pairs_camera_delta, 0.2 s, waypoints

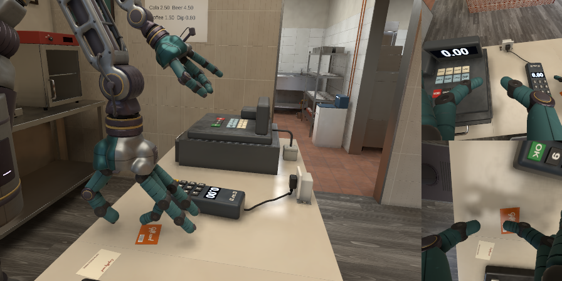R -210 204 748, -4 96 29, 100 5 -5, 54, tips 0 -42 214, 37 164 206, 0 40 217, -37 161 209. L -24 -192 1078, 67 74 4, -29 32 -90, 45, tips 0 38 232, 37 -164 207, 0 -35 234, -37 -164 206. Camera 448, 3 -96 -29

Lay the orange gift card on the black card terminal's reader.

R: position x=+8 y=+2 z=-2 rotation rx=+0.0 ry=-0.7 rz=-0.2 grip=-1 thumb thumb_x=+0 thumb_y=+0 thumb_z=+0 middle middle_x=+0 middle_y=+0 middle_z=+0 ring ring_x=+0 ring_y=+4 ring_z=-4 | L: position x=+0 y=+0 z=+0 thumb thumb_x=+0 thumb_y=+0 thumb_z=+0 index index_x=+0 index_y=+0 index_z=+0 middle middle_x=+0 middle_y=+0 middle_z=+0 ring ring_x=+0 ring_y=+1 ring_z=+1
